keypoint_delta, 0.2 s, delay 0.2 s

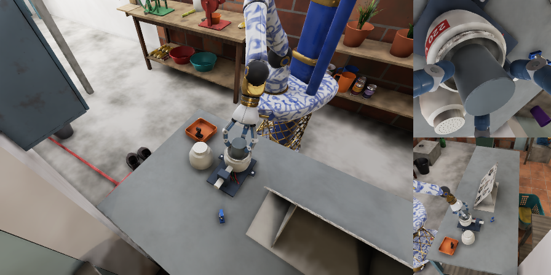R 88 584 468, -19 89 -40, -39 -45 -80, 63, tips 0 -39 146, 34 20 146, -34 20 146. Camera 716, -4 76 65, 100 5 0

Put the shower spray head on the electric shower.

R495463499504503509505502498t500499501i501501500m499500500
